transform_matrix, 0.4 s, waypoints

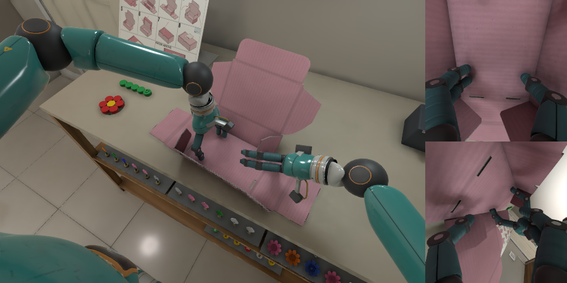R 516 -93 825, 10 87 -48, -67 42 62, 78, tips 0 -47 146, 12 48 147, -12 47 147. L 524 52 780, 1 -10 -99, -99 12 -2, 87, tips 0 53 145, 12 -51 147, -12 -51 147. Base. Camera 206 -155 1320, 49 31 -81, 48 -87 -4
right matrix: -0.738 -0.667 0.098 0.516 -0.260 0.416 0.871 -0.093 -0.622 0.618 -0.481 0.825; gripper: 0.078; thumb: 0.000 -0.047 0.146; index: 0.012 0.048 0.147; middle: -0.012 0.047 0.147
left matrix: -0.121 -0.993 0.008 0.524 -0.988 0.119 -0.100 0.052 0.098 -0.020 -0.995 0.780; gripper: 0.087; thumb: 0.000 0.053 0.145; index: 0.012 -0.051 0.147; middle: -0.012 -0.051 0.147
base: 0.000 0.000 0.000

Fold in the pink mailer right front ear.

right matrix: -0.874 -0.477 0.092 0.486 -0.161 0.463 0.871 -0.153 -0.458 0.747 -0.482 0.825; gripper: 0.079; thumb: 0.000 -0.049 0.146
left matrix: -0.121 -0.993 0.013 0.523 -0.987 0.119 -0.107 0.052 0.104 -0.026 -0.994 0.762; gripper: 0.088; thumb: 0.000 0.051 0.146; index: 0.012 -0.052 0.147; middle: -0.012 -0.057 0.147
